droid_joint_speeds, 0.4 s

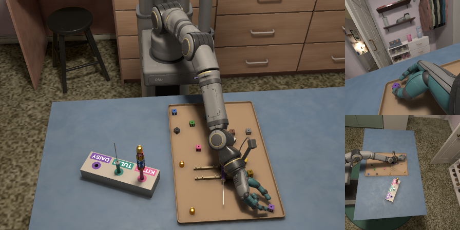R joints -19 74 -14 50 142 18 -60, 758 225 869, 41 79 -46, 89 -46 0, 14, tips 13 21 104, 13 58 105, 5 36 62. Torso joints 515. Base. Camera 1356 -87 1852, -70 6 -71, 8 100 0

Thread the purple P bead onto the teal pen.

[-0.01, 0.16, 0.00, -0.21, 0.02, -0.08, 0.02, 0.84, 0.000, 0.000, 0.000, 0.000, 0.000, 0.000, 0.000, 0.000, 0.000, 0.000, 0.000, 0.000, 0.000]
